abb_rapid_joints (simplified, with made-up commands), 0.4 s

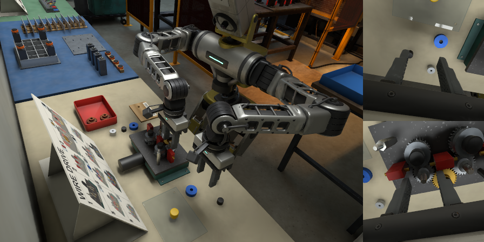R joints 98 -9 -95 69 -81 87 -95, 425 117 920, 1 0 -100, -14 -99 0, 43. L joints 113 59 -108 95 102 -91 26, 458 318 960, 0 0 -100, -14 -99 0, 47. Torso joints 346. Base. Camera 857 584 1517, -56 -55 -62, -75 65 10
T_ROB_R: MoveAbsJ [98.0,-8.6,-94.7,68.8,-80.9,87.4,-94.8], v10, fine, tool0;
T_ROB_R: g_MoveTo 42.5;
T_ROB_L: MoveAbsJ [112.7,58.5,-107.7,95.0,101.7,-90.9,26.5], v10, fine, tool0;
T_ROB_L: g_MoveTo 46.9;
Set_torso [346.4];
Set_base [0.0,0.0,0.0];

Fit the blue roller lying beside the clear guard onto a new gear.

T_ROB_R: MoveAbsJ [102.0,0.0,-92.2,77.6,-78.2,90.5,-94.4], v150, fine, tool0;
T_ROB_R: g_MoveTo 47.1;
T_ROB_L: MoveAbsJ [104.8,54.5,-112.0,100.7,96.7,-78.9,35.6], v300, fine, tool0;
T_ROB_L: g_MoveTo 46.8;
